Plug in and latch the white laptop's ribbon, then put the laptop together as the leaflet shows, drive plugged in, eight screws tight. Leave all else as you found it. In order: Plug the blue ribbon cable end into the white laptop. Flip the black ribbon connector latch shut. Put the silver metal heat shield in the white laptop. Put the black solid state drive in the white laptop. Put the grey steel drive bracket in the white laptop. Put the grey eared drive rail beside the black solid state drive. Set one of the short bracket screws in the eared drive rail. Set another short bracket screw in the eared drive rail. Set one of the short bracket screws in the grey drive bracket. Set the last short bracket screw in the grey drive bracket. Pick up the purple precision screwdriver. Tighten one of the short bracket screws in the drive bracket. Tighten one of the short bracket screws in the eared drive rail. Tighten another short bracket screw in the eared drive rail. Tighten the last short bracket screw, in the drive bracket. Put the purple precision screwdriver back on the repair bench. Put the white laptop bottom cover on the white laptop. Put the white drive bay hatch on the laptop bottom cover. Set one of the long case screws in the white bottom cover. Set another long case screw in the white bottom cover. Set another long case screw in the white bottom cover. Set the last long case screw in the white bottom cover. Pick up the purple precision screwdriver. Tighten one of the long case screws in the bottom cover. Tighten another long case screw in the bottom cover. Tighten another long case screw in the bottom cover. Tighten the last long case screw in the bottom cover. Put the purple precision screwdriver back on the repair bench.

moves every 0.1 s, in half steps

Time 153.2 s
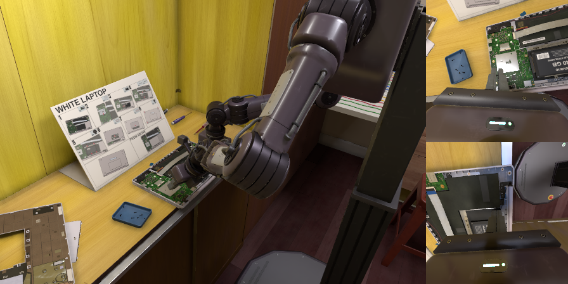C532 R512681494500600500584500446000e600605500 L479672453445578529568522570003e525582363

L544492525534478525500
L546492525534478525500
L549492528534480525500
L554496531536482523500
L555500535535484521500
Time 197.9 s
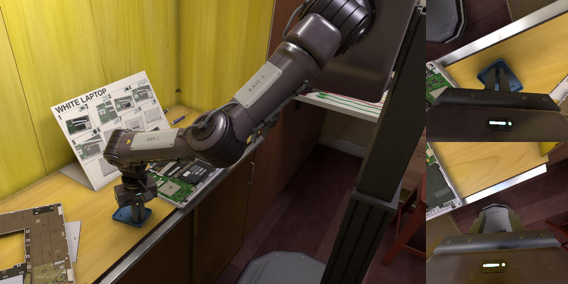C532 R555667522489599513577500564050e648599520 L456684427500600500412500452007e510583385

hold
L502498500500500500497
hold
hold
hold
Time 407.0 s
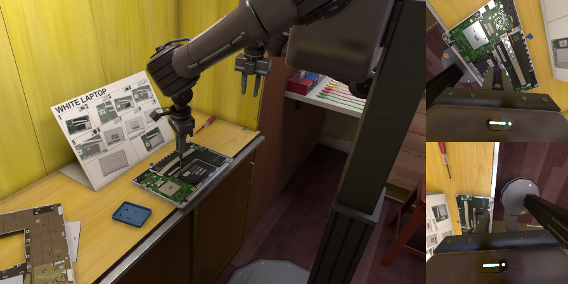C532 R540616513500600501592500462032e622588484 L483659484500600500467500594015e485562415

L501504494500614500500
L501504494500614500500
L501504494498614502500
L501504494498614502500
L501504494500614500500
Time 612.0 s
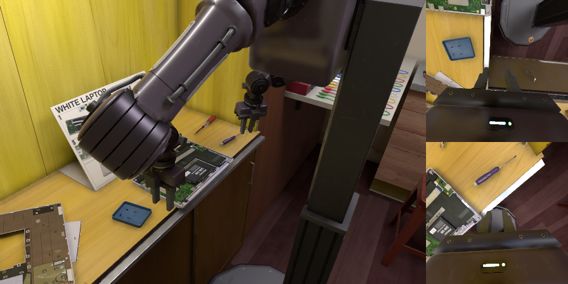C532 R542660523494599515593501536023e624574494 L477652410500600500584500445036e477555339

hold
hold
hold
hold
hold
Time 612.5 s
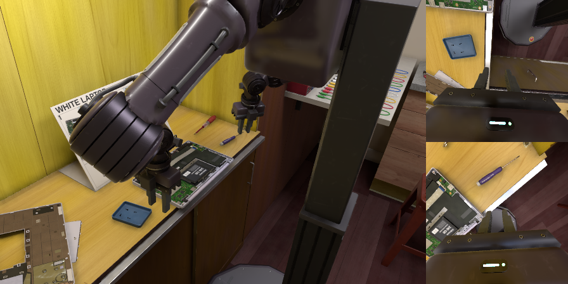C532 R540660522494599515593500536023e624574494 L475653409500600500584500445036e476555339

L502498500500500500540
L485502499500498500540
L464506495500494500540
L441512492498486502540
L422516488498478502540
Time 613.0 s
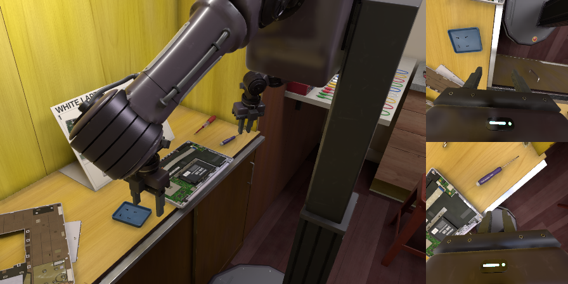C532 R540660523494599515593500536023e624574494 L468654408500600499587500450066e475555340

L412516488498468502540
L407516487497460505534
L405518486497456505500
L403518486497452505500
L403518488497450507500
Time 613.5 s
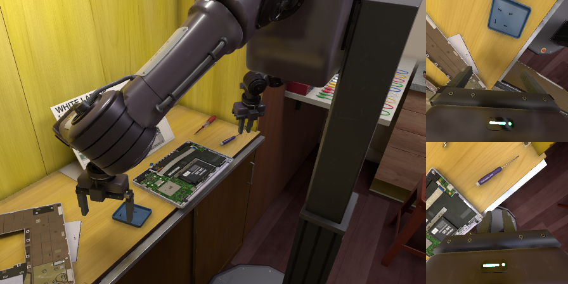C532 R540660523494599515593500536023e624574494 L439660405497600496600502491110e472558346

L405518486497452507500
L403518486499452506500
L403518488500454508500
L407518487498458509500
L413518486497464507500
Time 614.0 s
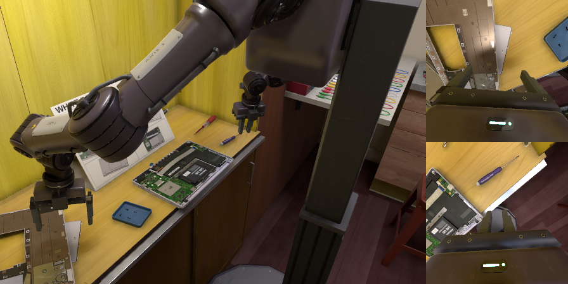C532 R540660523494599515593500536023e624574494 L412666401494600492594508533110e467563359

L428522489499474504500
L447526491501482504500
L472524494499490504500
L491520494498496502500
L500510498500498502500
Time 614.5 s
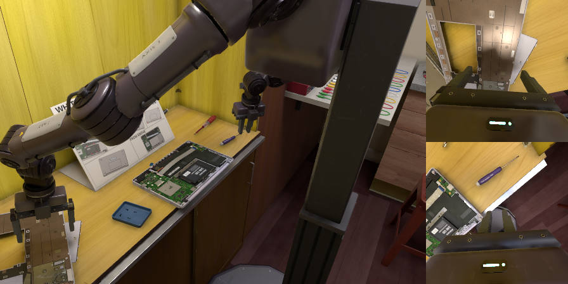C532 R540660523494599515593500536023e624574494 L402672399493599491589510545110e463564372

hold
hold
L502498498
hold
L502498500
hold
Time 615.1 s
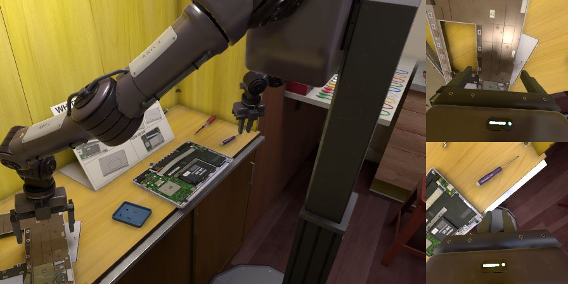C532 R540660523494599515593500536023e624574494 L402672399493599492589510545110e463564372

hold
hold
hold
L500498500
hold
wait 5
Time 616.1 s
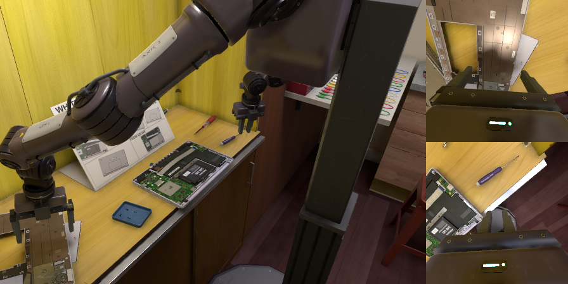C532 R540660523494599515593500536023e624574494 L402672399493599492589510545110e463564372

L499512496
L497528495502500498500
L495536497
L493536495502500500500
L493526495e492496579
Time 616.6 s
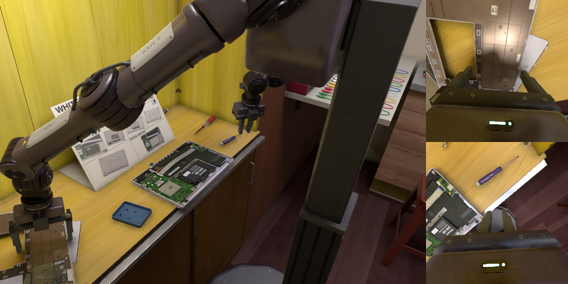C532 R540660523494599515593500536023e624574494 L400681398494600493589508545110e462565385

L502516498e496494560
L510510498e499496533
L507502496
hold
L503496497500500500494
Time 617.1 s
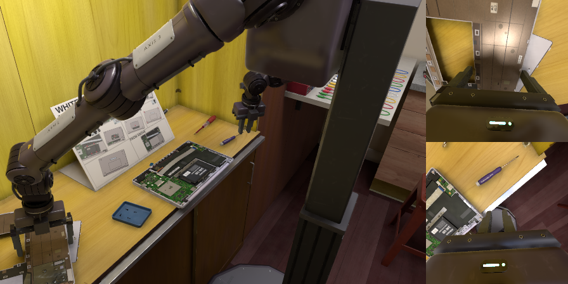C532 R540660523494599515593500536023e624574494 L400683398494600493589509545110e461564393

L504496499
hold
hold
hold
L504496499500500500494
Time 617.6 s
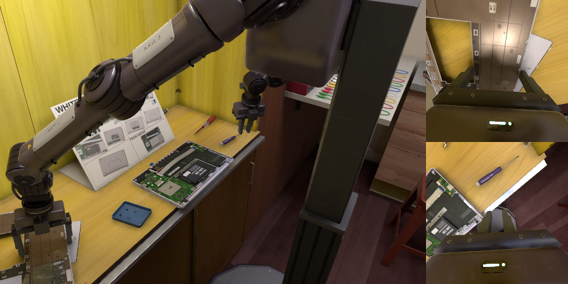C532 R540660523494599515593500536023e624574494 L400683398494600493589508545104e461564393

hold
L504496499500500500494
hold
hold
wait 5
R497492497500498500540 L497484503500502502500
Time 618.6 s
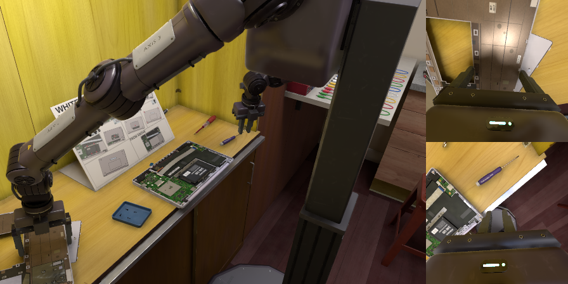C532 R540660523494599515593500536023e624574494 L400683398494600493589508545103e461564393

R492486493500496500540 L500476500500500500500e494494481
R490484492498496502540 L506474499e493494459
R487480488497482505540 L512462497503500495500
R480470482494452509540 L512430499508504490500
R471462480491428514540 L513404505513506485500
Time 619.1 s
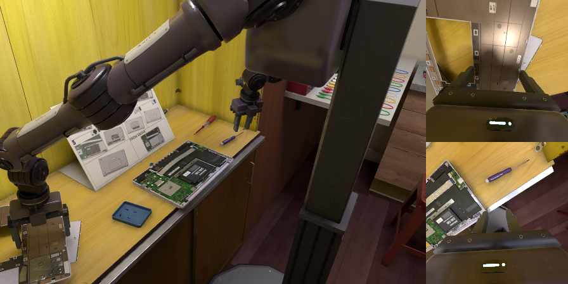C532 R536655520488599511585505553047e623575492 L400673398498600495590504544103e459561377

R471460478492416520540 L525396513519508482500
R471462480495412526540 L544402525520508479500
R475466481498412529540 L570418540524508477500
R475466481503412534533 L589436551525510474500
R477466480508414537500 L597450553527510474500
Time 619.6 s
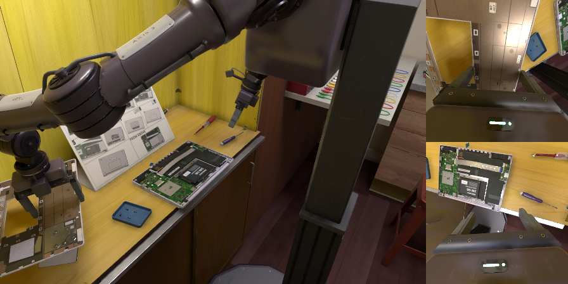C532 R528645514464593488516518597106e626569503 L415650406519597514591478535103e460554360

R477466480511418543500 L597456553529510473500e512494471
R478468482516420546500 L595458553531510475500e504482471
R478468484519422549500 L591460552531510475500e500476473
R478466484522426555500 L589460553531508475500e499476478
R478466484527430558500 L589458553533508474500e502484481
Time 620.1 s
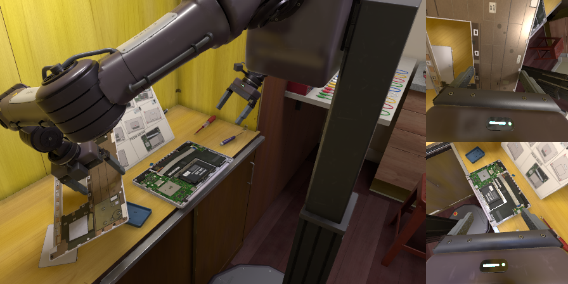C532 R521636509444575466441492580110e629562512 L441640419543583535584449517103e461549351

R480466482529434561500 L589458551534508476500e509496484
R480464482532438565500 L588458549534508478500
R480464482535444568500 L586456549534506478500
R482464481535448570500 L587456553534506478500
R482464483538452572500 L586458557536506478500
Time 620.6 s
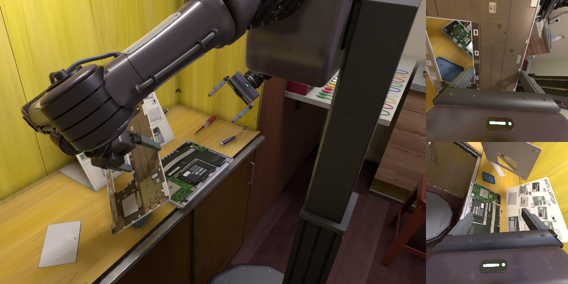C532 R516627505430552451430438534110e628559518 L463630431560560552573431495103e465550347

R480462484541458575500 L582460566534504478500
R480460484541464579500 L572462581532504479500
R478460484541470579500 L566466590532504479500
R478460482544476581500 L559472594531502481500
R477458478541480579500e474516512 L553474595527500484500
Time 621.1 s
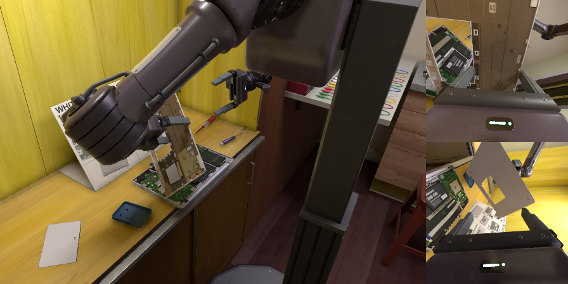C532 R509616500423516438496402479110e624559524 L485619455573525564555423467103e468561354

R475460477539486576500 L548476592524500487500
R474466475535494566500 L542478581518500490500
R476474474525498552500 L534482562513500493500
R479482478517498533500 L526488544509500496500
R481490479507500515500 L516492529
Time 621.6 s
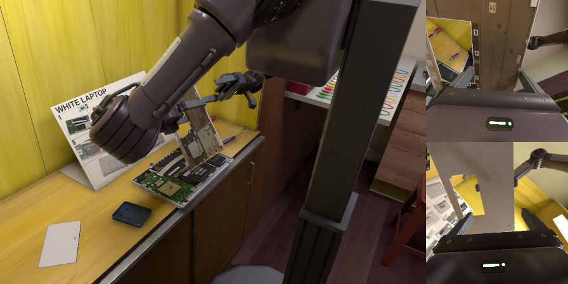C532 R502608495425493434547424455110e617564525 L495615475575508566548425455103e471570367

R486496484 L510494516
R494498491500500500500 L505496505
hold
hold
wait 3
R501500496 L501500496
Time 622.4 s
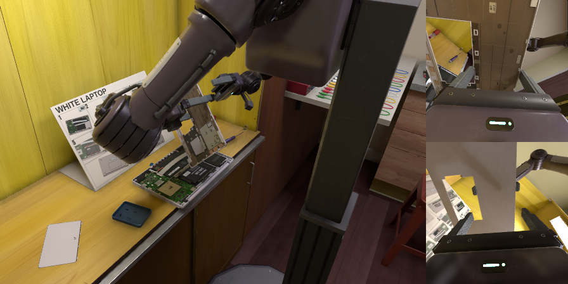C532 R500607493425492434548425455110e616565525 L496614478575508566548425455103e471571369

hold
L501498496
hold
hold
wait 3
R492496490
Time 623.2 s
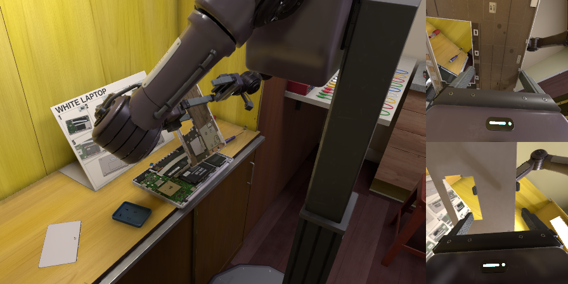C532 R500608493425492434548425455110e616565525 L496614477575508566548425455103e471571368

R481494479
R471494471500500502500
R466494466
R471494471
R479494480
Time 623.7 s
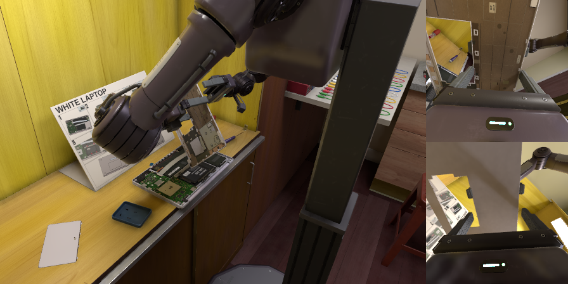C532 R493607486426491434549425455110e611570523 L496614477575508566548425455103e471571368

R486496484
R491498488
R496498493
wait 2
R502500500500500500494
hold
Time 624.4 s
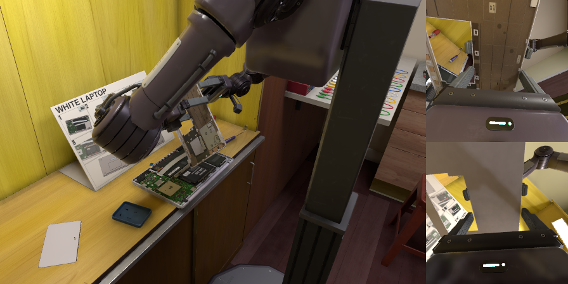C532 R490606484425492434549425455110e610571522 L496614477575508566548425455103e471571368

R502498498
hold
R502500498500500500494
hold
R502500498500500500494
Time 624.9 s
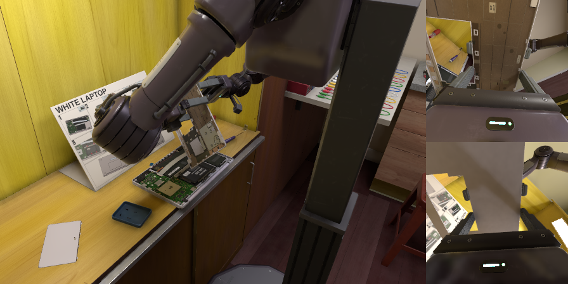C532 R490606484426491434549425455103e610572522 L496614477575508566548425455103e471571368

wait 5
L502498498500500500510
hold
hold
R502498500
hold
hold
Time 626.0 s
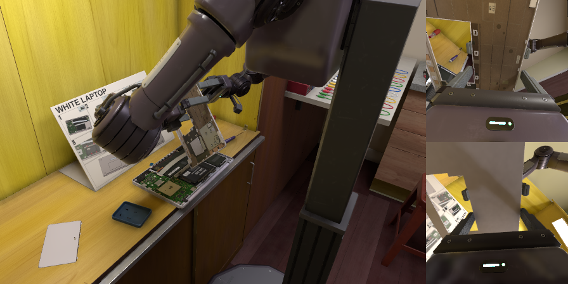C532 R490606484426492434548425455103e610571522 L496614477575508566548425455110e471571368

L497500495
R502498498 L487498486
L474496475
L463496463
L458496458
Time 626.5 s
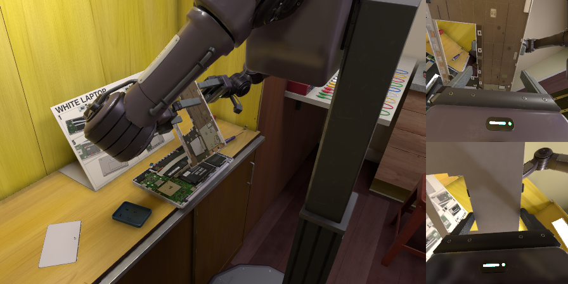C532 R490606484426492434549425455103e610571522 L489613471574508566548425455110e469568366

L461494463
L471494471
L481496479
L491498488
hold
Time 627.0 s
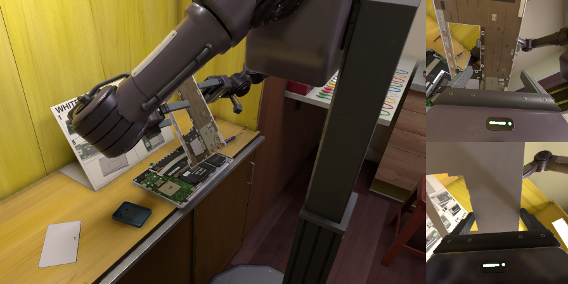C532 R490606484426492434549425455103e610571522 L483613466574508566548425455110e466564364

L502498498
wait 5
L504498501
hold
hold
L502500498
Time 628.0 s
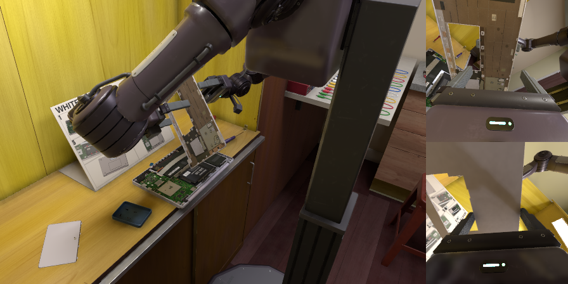C532 R490606484426492434549425455103e610571522 L483613466575508566548425455110e466564364

R502494498 L501502496
R502480498 L503508485498500498500
R502462500500500498500 L506518470491500498500
R498444502498500480500e521486502 L510536451472496496500
R493440506494500462500 L513548436451494492500
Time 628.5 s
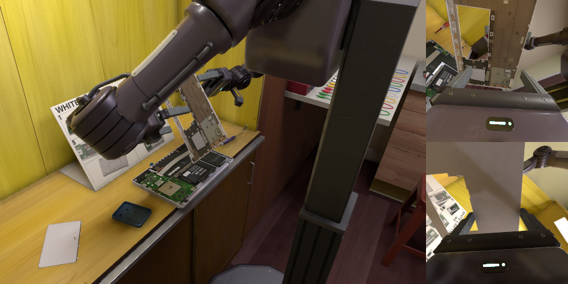C532 R489599484425496434543422456103e613569522 L484617460574513566547420463110e467564360

R490490512492502451500 L512552430438488489500
R485550517492504444500 L508550433432484488500e523490452
R482574520492508442500 L507548439430480488500
R484572520492512442500 L506546443432476488500
R490570519492514444500 L507544445432472490500
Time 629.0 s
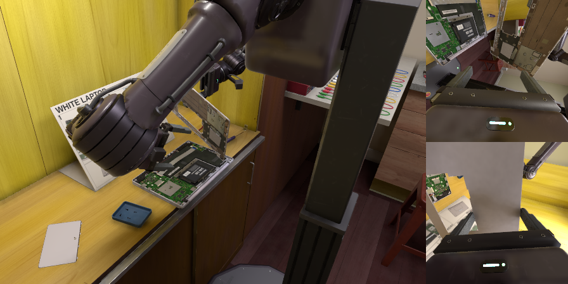C532 R485609489428529437496407462103e608570525 L486631443567545559537411526110e473560346

R493566516494516444500 L507542445435468493500
R495562513495520446500 L505540448438464495500
R495560513495524446500 L505538446438460495500
R493560516497526447500 L505538446440456498500
R494560518499528447500 L505540446443454500500
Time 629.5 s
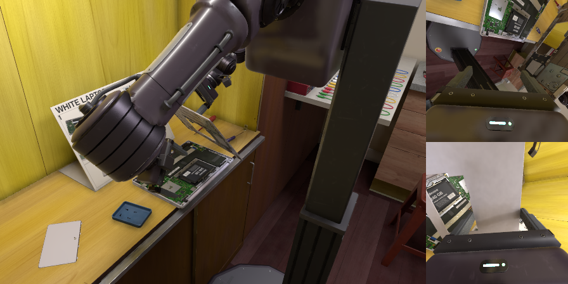C532 R483627493440561448443422474103e598574526 L487643428551574544513443581110e477555338

R496558517499530449500 L505540446447450503500
R496558517502534451500 L504540444448448505500
R497558517504536452500 L504540440453446508500
R497558515505536454500 L503540438455444512500
R499558515507538458500 L506544433460444513500
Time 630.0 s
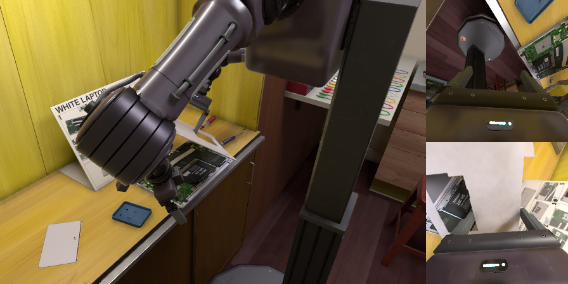C532 R481644498460585465410457498103e583579524 L487654412529593524469485594110e481551332

R501562514510540459500e438520470 L507544435464448514500
R503564514512542461500 L506538441474460512500
R504566511514544462500 L506530452483472508500
R506572509515544466500 L506522462491486506500
R508576507516542468500 L505514476497496503500
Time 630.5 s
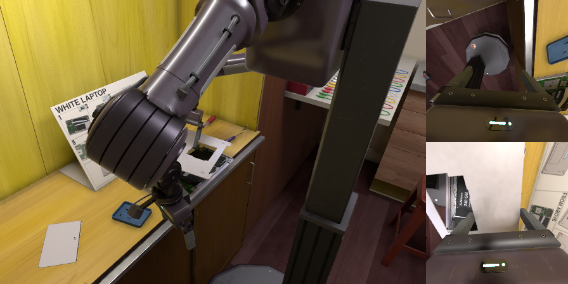C532 R481663501485598487406490534103e568583515 L489664397514598511440500580110e485550329

R509572506517538474500 L504506489
R507562505516530480500
R505548503510518488500
R504530501
R504514501500502500500
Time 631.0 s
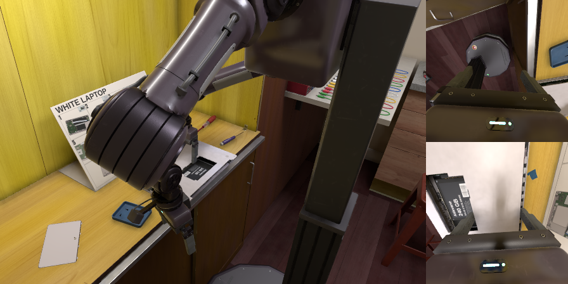C532 R482678502500600500416500554103e558583509 L489665396514598510440500580110e485549329

hold
L502500502
hold
hold
hold
R502496502 L502498502
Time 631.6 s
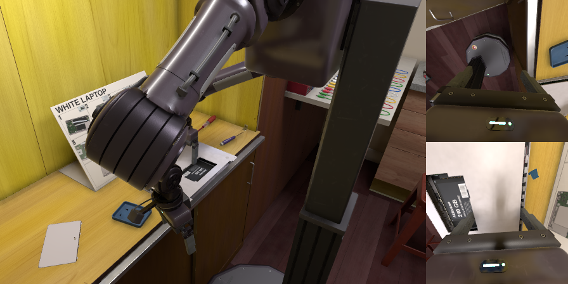C532 R482679502500600500416500554103e558584509 L489665396514598510440500580110e485549329

hold
R502498502
hold
hold
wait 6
R497500505
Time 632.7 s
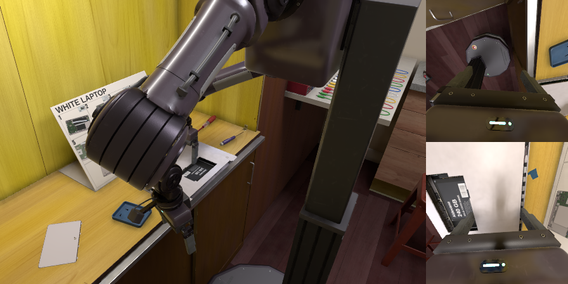C532 R482679502500600500416500554103e558583509 L489665396514598510440500580110e485550329

R489502506
R487504507
R491504506
hold
hold
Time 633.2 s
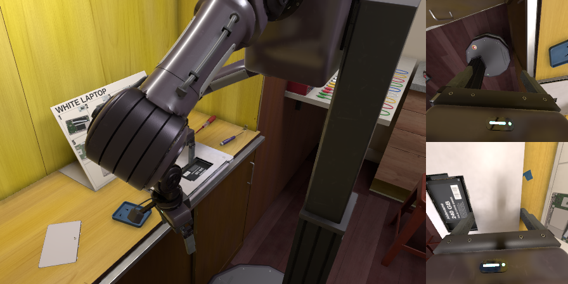C532 R479680504500600500416500554103e554582509 L488665396514598510440500580110e485550329

R502502502
R502506502
hold
hold
hold
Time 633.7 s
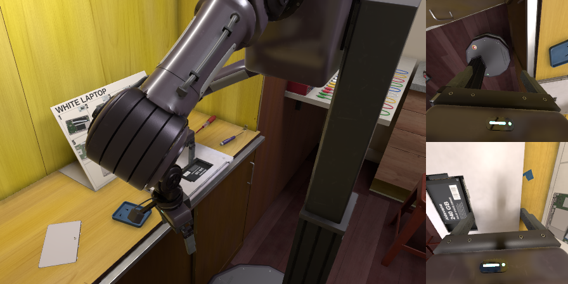C532 R479681504500600500416500554103e554582509 L489665396514598510440500580110e485550329

hold
R502498500500500500510
R502498500500500500503
hold
hold
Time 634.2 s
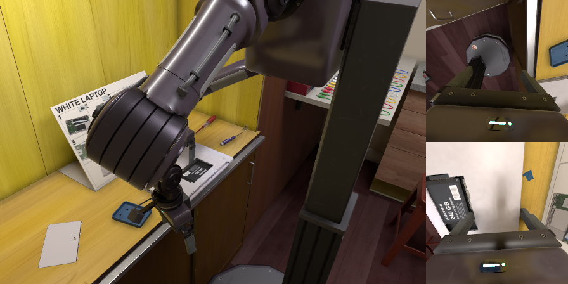C532 R479681504500600500416500554106e554582509 L489665396514598510440500580110e485550329

hold
hold
hold
hold
hold
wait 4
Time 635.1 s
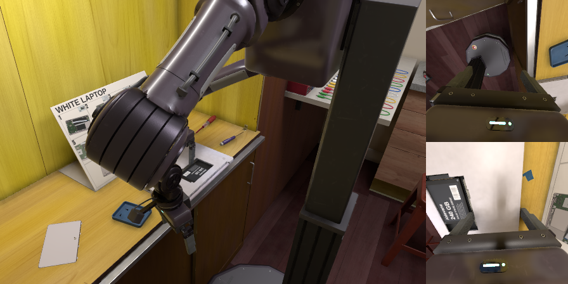C532 R479681504500600500416500554106e554582509 L489665396514598510440500580110e485550329

R502490502
R502482500500500500494
R502486491
R504494483
R506498482500500500494
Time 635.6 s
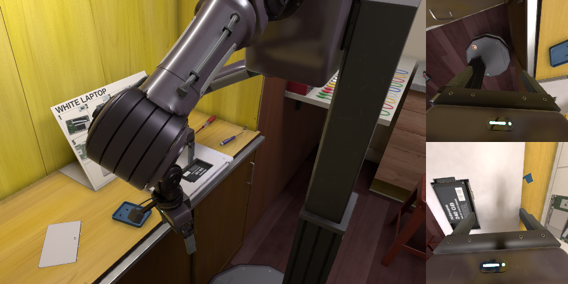C532 R479678501500600500416500554095e555583509 L489665396514598510440500580110e485550329

R505498487
R502498491500500502494
hold
R504508501500500500494
R504516501498500498500
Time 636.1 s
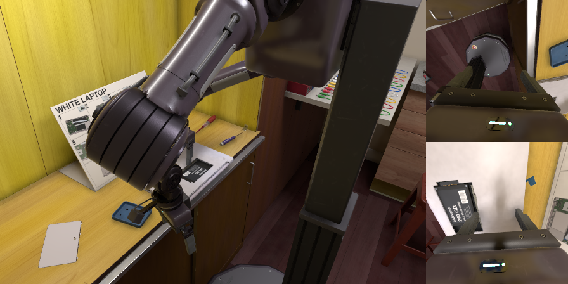C532 R480680500500600500416500554083e555583508 L489665396514598510440500580110e485550329

R502518502498500498494
R500516502500500500500
R506522501500500500494 L502500502
R506526501
R504520501500500500494
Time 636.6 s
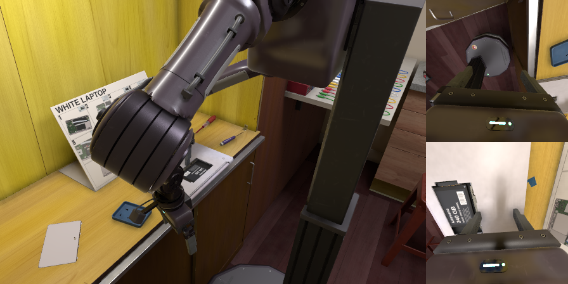C532 R479680500500600500416500554068e553582507 L489665396514598511440500580110e485550329

R504514501
R504508501500500500494
R504504501
R506502499500500500495
hold
